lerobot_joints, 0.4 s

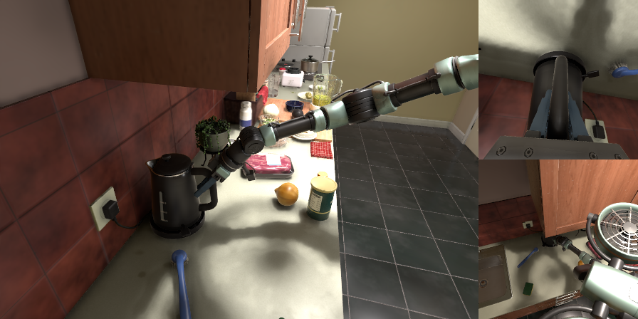R joints 74 55 -81 52 39 -38 27, 546 -448 1039, 51 -39 -77, 60 80 -1, 24. Torso joints 862. Camera 793 209 1565, -44 -74 -51, -86 50 2
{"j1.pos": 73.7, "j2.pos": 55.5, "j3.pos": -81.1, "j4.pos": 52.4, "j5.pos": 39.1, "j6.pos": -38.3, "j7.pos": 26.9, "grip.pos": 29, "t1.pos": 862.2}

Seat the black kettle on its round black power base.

{"j1.pos": 73.3, "j2.pos": 55.2, "j3.pos": -80.9, "j4.pos": 51.5, "j5.pos": 39.5, "j6.pos": -37.7, "j7.pos": 26.1, "grip.pos": 0, "t1.pos": 862.6}
